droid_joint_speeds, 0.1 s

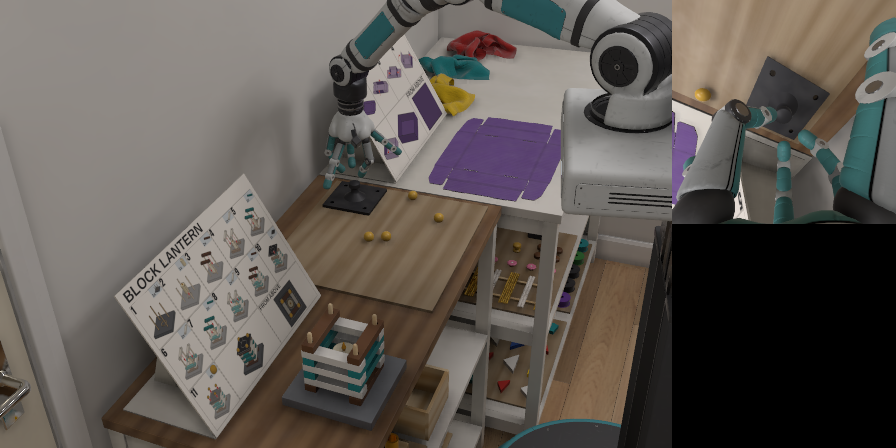R joints 32 71 65 0 44 4, 622 -346 95, 0 0 -100, 81 -59 0, 38, tips 0 -27 146, 113 -36 129, 16 22 146, -16 21 147, -113 -37 129. Torso joints 865. Base. Camera 230 1394 1074, 21 -82 -54, -98 -22 -5

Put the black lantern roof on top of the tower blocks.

[0.01, 0.22, -0.13, 0.00, -0.08, -0.01, 0.76, 0.000, 0.000, 0.000, 0.000, 0.000, 0.000, 0.000, 0.000, 0.000, 0.000, 0.000, 0.000, 0.000, 0.000, 0.000, -0.001, 0.000, 0.000, 0.00]
